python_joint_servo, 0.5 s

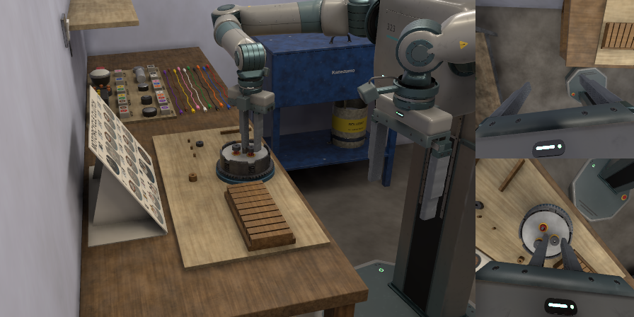R joints 81 49 -91 130 -99 88 -126, 457 -211 908, 0 0 -100, -47 88 0, 32. L joints -26 121 27 124 112 -73 45, 455 391 1081, 0 0 -100, 0 -100 0, 128. Torso joints 717. Base. Camera 1021 976 1552, -36 -81 -46, -91 41 -2
right.servo_j([1.412, 0.850, -1.580, 2.273, -1.734, 1.540, -2.205])
right.gripper.move(0.032)
left.servo_j([-0.461, 2.110, 0.477, 2.165, 1.952, -1.272, 0.786])
left.gripper.move(0.128)
torso.move(0.717)
base.move(0.000, 0.000, 0.000)

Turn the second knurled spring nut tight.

right.servo_j([1.401, 0.851, -1.571, 2.273, -1.738, 1.545, -2.251])
right.gripper.move(0.000)
left.servo_j([-0.462, 2.109, 0.476, 2.166, 1.950, -1.271, 0.787])
